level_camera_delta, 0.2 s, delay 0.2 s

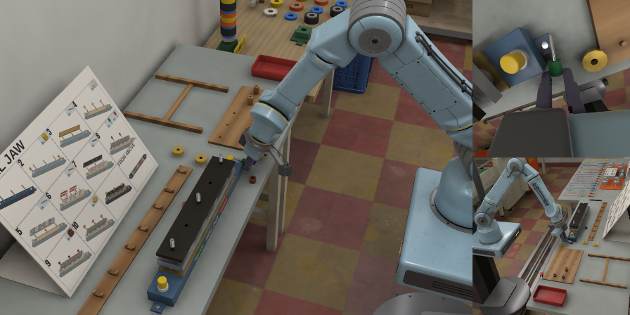R 28 975 1088, -26 95 17, 56 0 83, 16. Base. Camera 1003, 0 66 75, 100 0 0

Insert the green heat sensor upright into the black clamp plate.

R500451500500499499492 B500500500
